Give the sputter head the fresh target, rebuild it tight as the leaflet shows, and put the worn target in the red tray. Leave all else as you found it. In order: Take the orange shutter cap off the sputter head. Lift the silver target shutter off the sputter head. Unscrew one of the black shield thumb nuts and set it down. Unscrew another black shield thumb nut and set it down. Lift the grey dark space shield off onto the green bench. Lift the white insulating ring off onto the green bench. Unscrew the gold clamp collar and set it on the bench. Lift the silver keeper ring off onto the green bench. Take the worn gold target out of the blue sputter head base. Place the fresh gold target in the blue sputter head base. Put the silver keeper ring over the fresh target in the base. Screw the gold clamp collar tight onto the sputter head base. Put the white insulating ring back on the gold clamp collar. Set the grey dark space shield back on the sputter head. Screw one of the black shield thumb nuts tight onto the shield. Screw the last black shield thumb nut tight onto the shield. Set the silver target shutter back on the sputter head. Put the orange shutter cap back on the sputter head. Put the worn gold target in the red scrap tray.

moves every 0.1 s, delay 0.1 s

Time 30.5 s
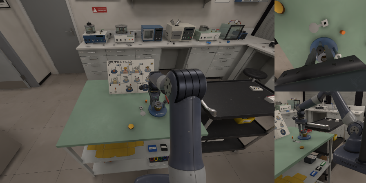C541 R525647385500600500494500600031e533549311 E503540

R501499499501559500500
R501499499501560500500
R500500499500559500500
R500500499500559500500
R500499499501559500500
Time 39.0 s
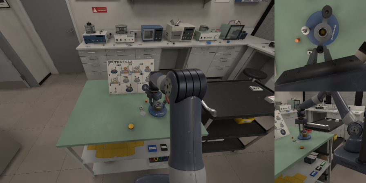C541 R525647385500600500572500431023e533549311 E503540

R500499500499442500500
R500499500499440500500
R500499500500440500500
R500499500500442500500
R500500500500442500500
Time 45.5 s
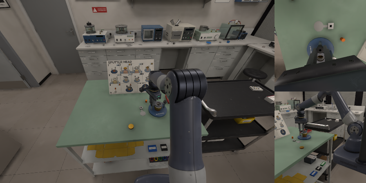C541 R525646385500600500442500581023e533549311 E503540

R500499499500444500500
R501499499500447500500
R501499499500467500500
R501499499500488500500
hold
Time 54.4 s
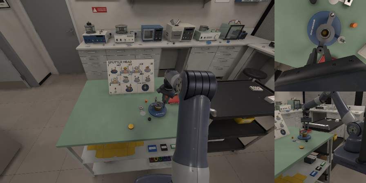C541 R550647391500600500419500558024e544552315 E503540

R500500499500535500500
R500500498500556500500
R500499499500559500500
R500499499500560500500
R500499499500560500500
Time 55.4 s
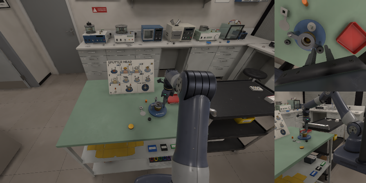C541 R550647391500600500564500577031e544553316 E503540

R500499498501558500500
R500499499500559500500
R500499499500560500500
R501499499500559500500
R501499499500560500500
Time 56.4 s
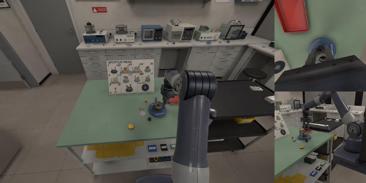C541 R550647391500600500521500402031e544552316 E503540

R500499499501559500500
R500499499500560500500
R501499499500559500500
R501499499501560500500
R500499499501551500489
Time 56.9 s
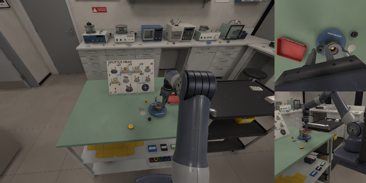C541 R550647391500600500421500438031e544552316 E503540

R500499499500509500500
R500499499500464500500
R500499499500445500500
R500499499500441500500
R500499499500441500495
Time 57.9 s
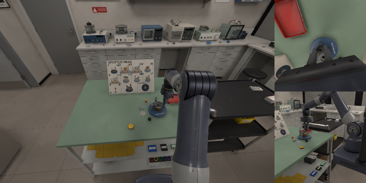C541 R550647391500600500527500404024e544552315 E503540

R500499499500440500500
R500500499500441500500
R500499499500440500500
R500499499500442500500
R500499499499442500500
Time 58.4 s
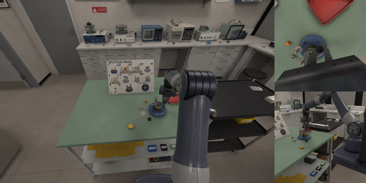C541 R550647391500600500599500484024e544552315 E503540

R500499499499441500500
R500499499500441500500
R500500499500440500500
R500500499500440500500
R500499499500441500500
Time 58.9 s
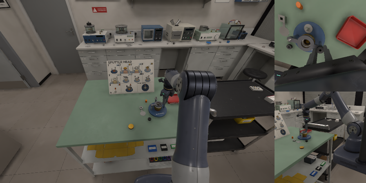C541 R550647391500600500558500581024e544552316 E503540

R500499499500442500500
R500499499500441500500
R500500499499440500500
R500500499499441500500
R500499499500441500500
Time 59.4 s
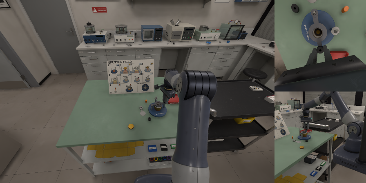C541 R550647391500600500452500588024e544552316 E503540

R500499499500446500500
R500499499500465500500
R500499499500487500500
hold
hold
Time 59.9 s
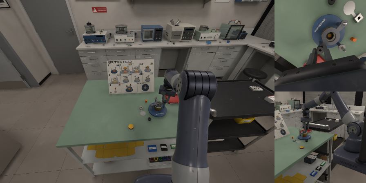C541 R550647391500600500405500531024e543552315 E503540

R500500499500525500510
R500500499500550500507
R501499499500558500500
R501499499500559500500
R500499499501560500500
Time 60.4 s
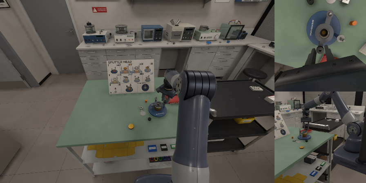C541 R550647391500600500438500578031e544552316 E503540

R500499499501560500500
R500499499500558500500
R501499499500559500500
R501499499500559500500
R500499499501559500500
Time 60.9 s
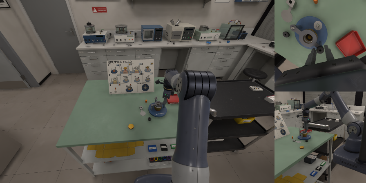C541 R550647391500600500544500590031e544552316 E503540

R500500499501559500500
R500499499500558500500
R501499499500559500500
R501499499501560500500
R500500499501559500500
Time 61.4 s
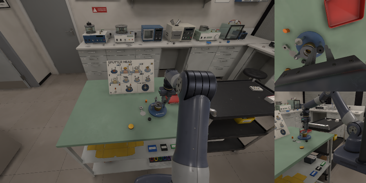C541 R550647391500600500600500499031e544552316 E503540

R500499499500560500500
R500499499500559501500
R500499499501559500500
R501499499501558500500
R500499499501559500500
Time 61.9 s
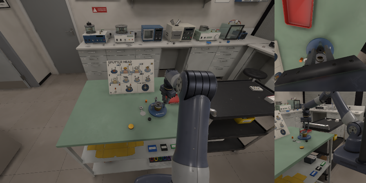C541 R550647391500600500543500410031e544552315 E503540

R501499499500560500500
R500499499500559500500
R500500499501558500500
R500500499501559500500
R500499499500558500500
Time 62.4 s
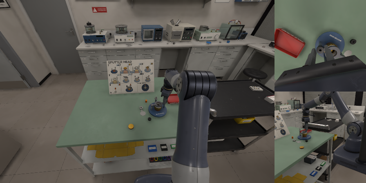C541 R550647391500600500436500423031e544552315 E503540

R501499499500551500489
R501499499500510500500
R500499499500465500500
R500499499500445500500
R500499499500442500500
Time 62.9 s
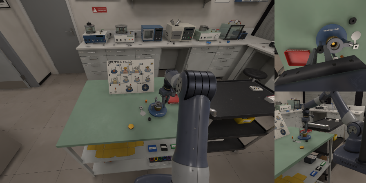C541 R550647391500600500413500451024e544552316 E503540

R501499499500441500495
R501499499500440500500
R501499499500442500500
R501499499500441500500
R501499499499441500500
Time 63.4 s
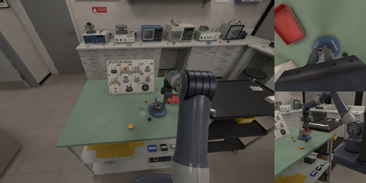C541 R550647391500600500505500400024e544552315 E503540

R500499499499441500500
R500499500500442500500
R500499500500441500500
R501499500500442500500
R501499500500441500500
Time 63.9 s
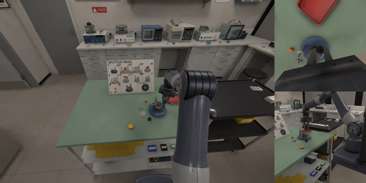C541 R550647391500600500592500461024e544552316 E503540

R500499500500442500500
R500499500500441500500
R500499500500440500500
R500499500500440500500
R500499500500441500500
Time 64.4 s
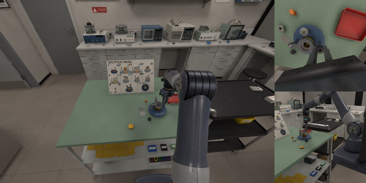C541 R550647391500600500575500567024e544552316 E503540

R500499499500440500500
R500499499500441500500
R500499499500442500500
R500499499500442500500
R500499499500441500500
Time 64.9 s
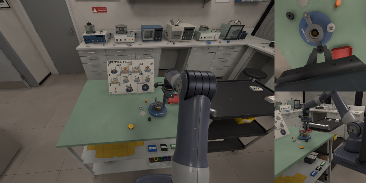C541 R550647391500600500472500596024e544552315 E503540

R500499499500441500500
R500499499500450500510
R500499499500490500507
R500499499500535500500
R501499499500556500500
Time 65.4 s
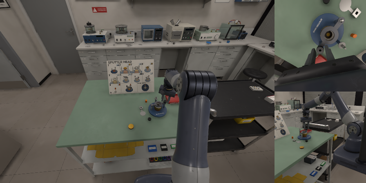C541 R550647391500600500412500547033e544552315 E503540

R501499499500559500500
R501500499500558500500
R500500499500559500500
R500499499500560500500
R500499499500559500500
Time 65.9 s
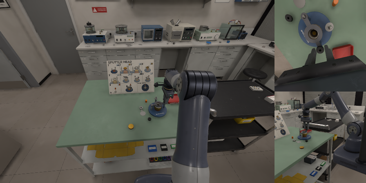C541 R550647391500600500501500600031e544552315 E503540

R500499499500558500500
R500499499500560500500
R500499499500560500500
R501499499500558500500
R501500499501558500500
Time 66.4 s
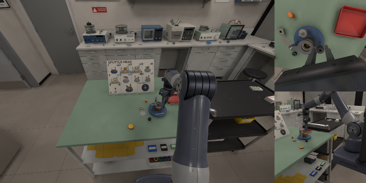C541 R550647391500600500591500541031e544552316 E503540

R500500499501559500500
R500499499500558500500
R500499499500560500500
R500499499500559500500
R500499499501559500500
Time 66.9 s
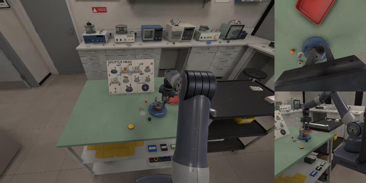C541 R550647391500600500578500437031e544552316 E503540

R501499499501559500500
R501499499500558500500
R500499499500559500500
R500499499501560500500
R500499499501559500500
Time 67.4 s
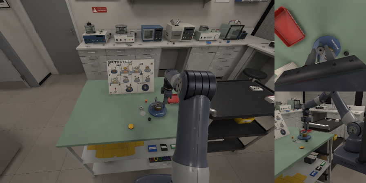C541 R550647391500600500477500403031e544552316 E503540

R501499499500559500500
R501500499500558500500
R500500499500555500500
R500499499500534500500
hold
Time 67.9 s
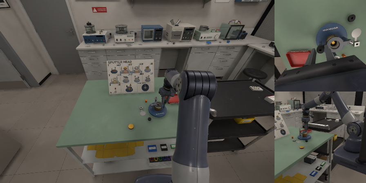C541 R550647391500600500403500477031e544552316 E503540

hold
hold
R500499499500475500489
R500499499500450500500
R500499499500442500500
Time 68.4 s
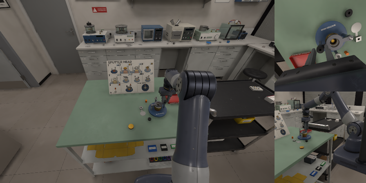C541 R550647391500600500404500472029e544553316 E503540

R501499499500440500500
R501499499500441500500
R501499499500441500495
R501499499500440500500
R501499499500441500500
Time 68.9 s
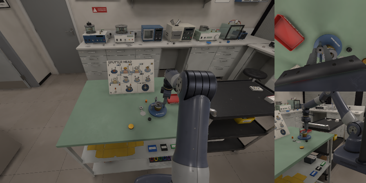C541 R550647391500600500483500401024e544552315 E503540

R501499499499441500500
R501499500499441500500
R501499500500441500500
R501499500500441500500
R501499500500442500500
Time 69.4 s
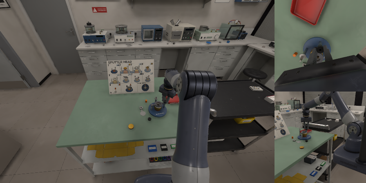C541 R550647391500600500582500442024e544552315 E503540

R501499500500442500500
R501499500500441500500
R500499500500441500500
R500499500500441500500
R500499500500441500500
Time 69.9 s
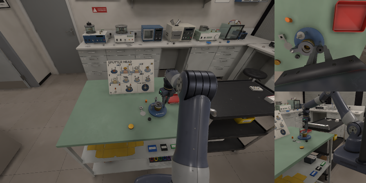C541 R550647391500600500587500548024e544552315 E503540

R500499500500440500500
R500499500500441500500
R500499500500442500500
R500499500500442500500
R500499499499441500500
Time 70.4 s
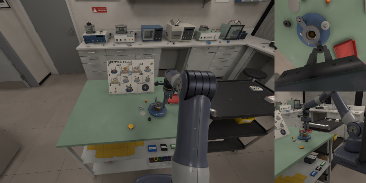C541 R550646391500600500495500600024e544552315 E503540

R500499499499442500500
R500499499500441500500
R500499499500449500510
R500500499500490500507
R500500499500533500500
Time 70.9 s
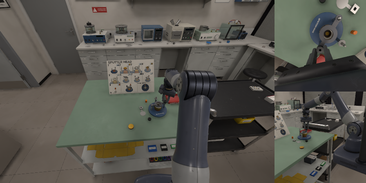C541 R550646391500600500410500543029e544552315 E503540

R500499498500553500500
R500499499500557500500
R500499499500558500500
R501499499501556500500
R501499499501557500500
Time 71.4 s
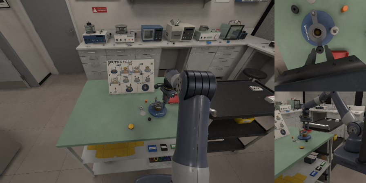C541 R550647391500600499474501597031e544552316 E503540

R500499499500557500500
R500500499500557500500
R500500499500557500500
R501499499500557500500
R501499499501557500500
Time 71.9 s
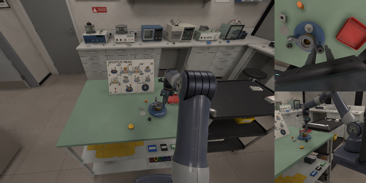C541 R550647391500600500572500569031e544552316 E503540

R500499498501556500500
R500499498500557500500
R500499499500557500500
R500499500501556500500
R500499499501557500500
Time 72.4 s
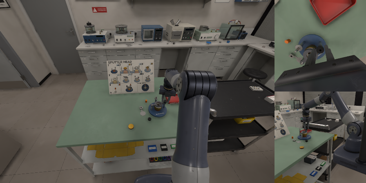C541 R550647391500600500595500468031e544552315 E503540

R500499499500556500500
R501499499500556500500
R501500499501558500500
R500500499501556500500
R500499499501555500500
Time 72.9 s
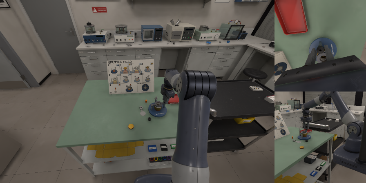C541 R550647391500600500516500401031e544552315 E503540

R500499499500557500500
R501499499500557500500
R501499499501557500500
R500499499501550500486
R500499499500509500500
